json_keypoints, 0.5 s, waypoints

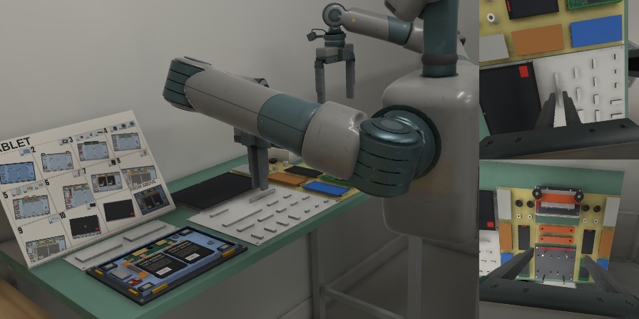R 512 -511 201, 0 0 -100, -25 -97 0, 128. L 557 -114 38, 0 0 -100, -98 17 0, 19. Base. Camera -238 1055 548, 57 -77 -29, -82 -57 -8
{"right": {"points": [512.4, -511.0, 321.2, 531.1, -439.2, 201.3, 493.6, -582.4, 201.2]}, "left": {"points": [557.5, -113.7, 157.8, 537.9, -110.3, 37.9, 576.3, -117.1, 37.7]}, "base": [0.0, 0.0, 0.000]}

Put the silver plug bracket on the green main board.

{"right": {"points": [512.3, -510.9, 321.1, 531.0, -439.3, 201.1, 493.6, -582.5, 201.1]}, "left": {"points": [555.9, -120.5, 138.0, 536.3, -117.2, 18.1, 574.7, -124.0, 18.0]}}
